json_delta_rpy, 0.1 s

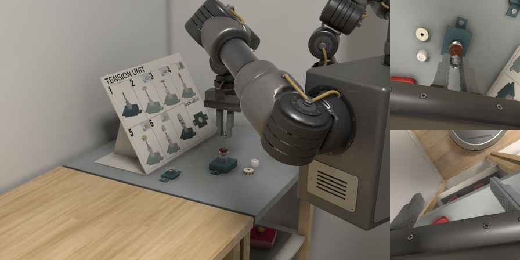R 306 -125 191, -10 -10 -99, -10 99 -9, 110. L 580 -8 112, 0 0 -100, 90 44 0, 17. Camera -559 951 637, 76 -57 -33, -60 -80 1

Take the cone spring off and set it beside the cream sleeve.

{"left": {"position": {"x": -11.1, "y": 1.9, "z": 0.4}, "grip": 0.13}}
